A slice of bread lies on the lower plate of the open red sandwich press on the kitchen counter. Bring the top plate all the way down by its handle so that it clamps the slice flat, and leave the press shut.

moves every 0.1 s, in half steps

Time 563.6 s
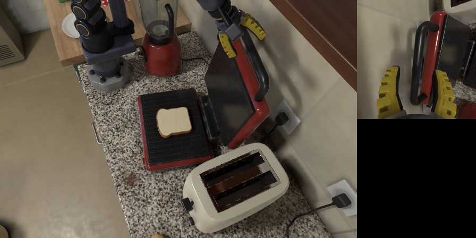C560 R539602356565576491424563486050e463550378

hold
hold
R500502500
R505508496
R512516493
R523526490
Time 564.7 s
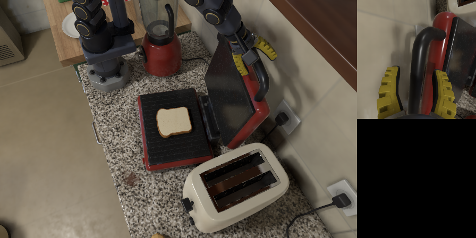C560 R549615353564576491424563487050e475558373

R512512496
hold
hold
R498500501500500500460
R500500500500500500460
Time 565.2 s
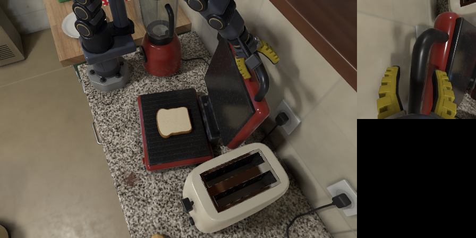C560 R551616352565576490424564487050e477559373

R500500500500500500460
R500500500500500500468
hold
hold
hold
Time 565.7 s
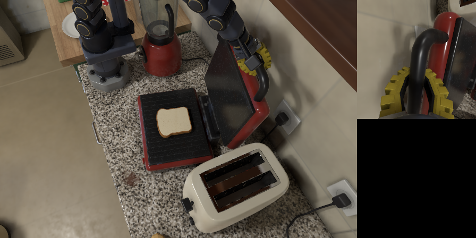C560 R551617352565576490424563487008e477560373

hold
R486494498
R471492495
R449494490500500503500
R430496486
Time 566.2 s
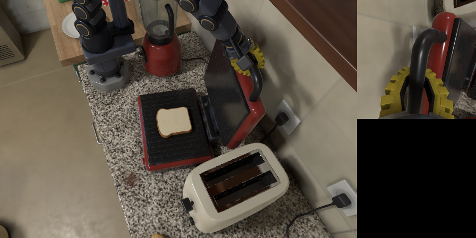C560 R545616351565576490424563486007e471558372

R412500483500500503500e421494484
R403502480500500503500
R400510480501500504500
R401516479
R403520480498500504500
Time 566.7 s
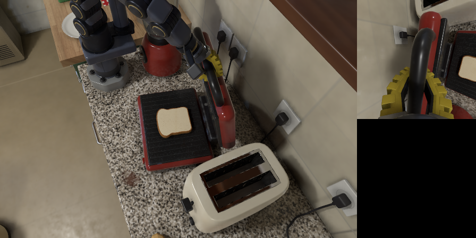C560 R520618347563577491422562486001e448558368

R403528480498500504500
R405536481
R408538481501500504500
R411546484499500506500
R414552484
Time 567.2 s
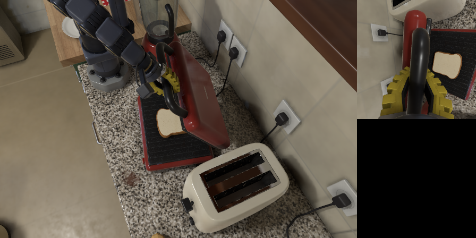C560 R495629342561579490421559486001e428564366

R419558485500500503500
R423564487501500504500
R427570489499502506500
R433574489
R439580490499500506500
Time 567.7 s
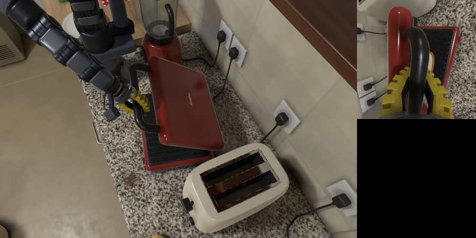C560 R478645339559580489420558486001e414577362

R443582492
R449588494
R456588496499500506500
R465584497
R472576497
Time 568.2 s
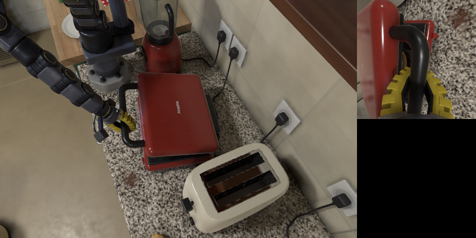C560 R465671336557581489418556485001e407593353

R479566499500500503500
R484556500
R487538500500500503500
R490528500
R490518500500500503500
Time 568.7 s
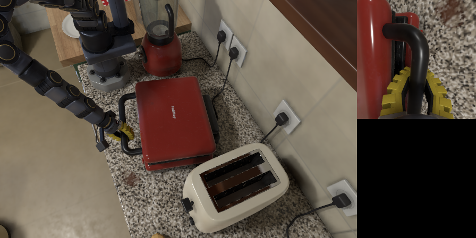C560 R462684336557582489418555485001e406605348

R492514499
R493514501
R493514501
R493512501
R493510501
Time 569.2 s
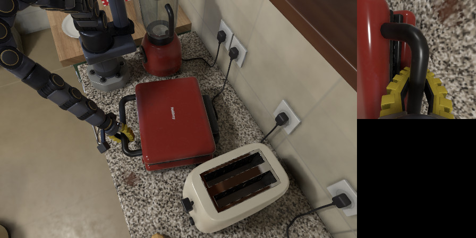C560 R462688336556582488417554484001e407607347

hold
R493508501
hold
hold
R500500500500500500500
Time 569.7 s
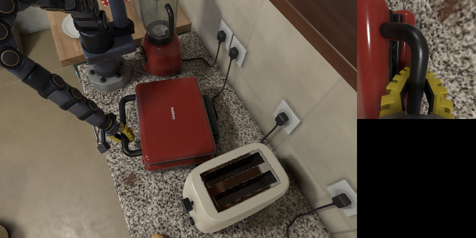C560 R462688336556582488417554484001e407607347

hold
hold
hold
hold
R500502500502500499528
R500500500
